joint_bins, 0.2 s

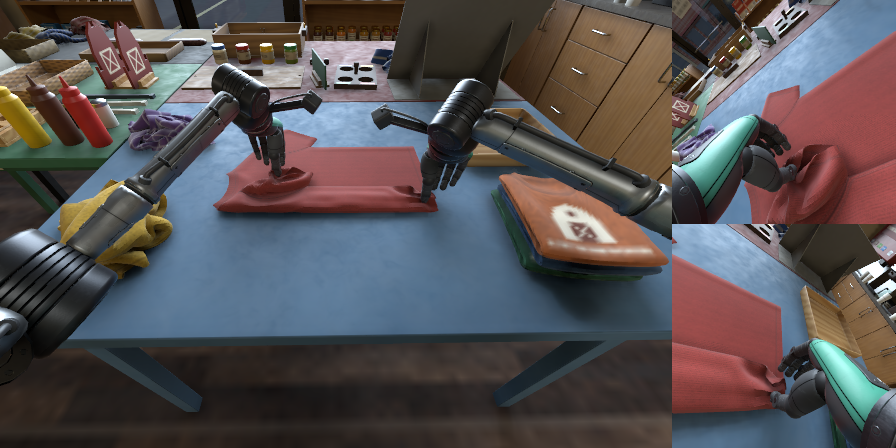R joints 87 40 -70 95 41 -88 72, 645 -181 31, 0 -1 -100, 92 -39 0, 31, tips 15 23 124, 21 70 125, 4 70 126, -13 70 122, -27 71 110. L joints 79 17 -46 66 30 -77 35, 735 127 27, 0 -1 -100, -100 -6 1, 23, tips 16 -28 124, 21 -65 125, 4 -65 125, -13 -65 122, -28 -67 110. Torso joints 142. Base. Head 0 30. Camera 205 0 379, 70 0 -71, 0 -100 0

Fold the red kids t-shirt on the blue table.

129 127 128 124 128 130 125 81 128 128 128 128 128 128 128 128 128 128 128 128 128 128 128 131 125 128 120 128 131 126 91 128 129 128 128 127 128 128 127 128 128 126 128 128 125 128 128 128 128 128 128 128
